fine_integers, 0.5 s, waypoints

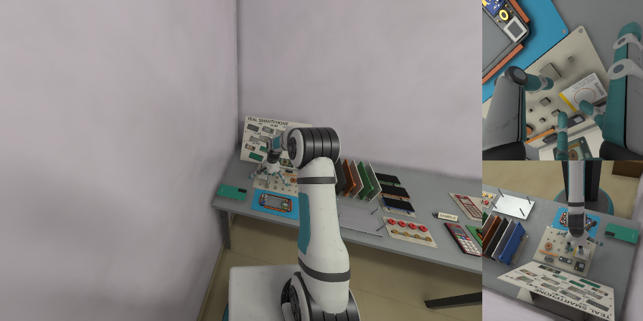R 657 -6 32, 1 -1 -100, 96 -28 1, 59, tips 0 -36 140, 110 -36 132, 22 31 140, -22 31 141, -108 -35 133. Base. Camera 26 184 780, 73 -2 -69, -3 -100 0
65684,-637,3203,25065,18723,117,5863,0,-3646,13966,11029,-3605,13156,2209,3056,14042,-2215,3061,14050,-10833,-3504,13333,0,0,0

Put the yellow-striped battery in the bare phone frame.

69547,1239,2803,25339,18867,-128,5888,0,-3758,13973,11317,-3672,12932,2209,3056,13942,-2215,3061,13950,-11325,-3683,12929,-58,6,1
